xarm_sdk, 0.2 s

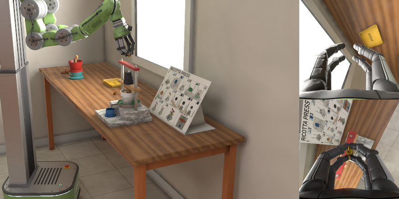R 597 -314 1142, 33 -8 -94, -69 -70 -18, 0, tips 18 -6 146, 18 7 146, -18 7 146, -18 -7 146. L 550 353 1128, 32 11 -94, -94 17 -30, 20, tips 18 18 147, 18 -18 146, -18 -18 146, -18 18 147. Base. Camera 641 -2425 1540, 3 95 -30, 100 -3 0
right.set_servo_cartesian([597.2, -313.8, 1141.8, -169.0, -16.3, -47.6])
right.set_gripper_position(0)
right.move_thumb(18.0, -6.3, 145.8)
right.move_index(18.4, 7.2, 146.1)
right.move_middle(-18.4, 6.9, 146.4)
right.move_ring(-18.4, -6.7, 146.3)
left.set_servo_cartesian([550.5, 353.0, 1127.8, -162.6, 8.8, -97.5])
left.set_gripper_position(133)
left.move_thumb(18.4, 18.1, 146.7)
left.move_index(18.4, -17.6, 146.2)
left.move_middle(-18.4, -17.8, 146.4)
left.move_ring(-18.4, 17.6, 146.6)
base.move(0.0, 0.0, 0.0)

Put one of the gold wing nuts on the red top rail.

right.set_servo_cartesian([593.4, -315.8, 1143.6, -168.9, -16.3, -47.7])
right.move_thumb(18.0, 14.3, 133.8)
right.move_index(18.4, -22.4, 126.5)
right.move_middle(-18.4, -24.7, 126.2)
right.move_ring(-18.4, 24.3, 126.1)
left.set_servo_cartesian([546.7, 351.5, 1130.5, -162.5, 8.9, -97.5])
left.set_gripper_position(136)
left.move_thumb(18.4, 18.3, 146.8)
left.move_index(18.4, -18.5, 146.5)
left.move_middle(-18.4, -18.2, 146.5)
left.move_ring(-18.4, 17.9, 146.7)
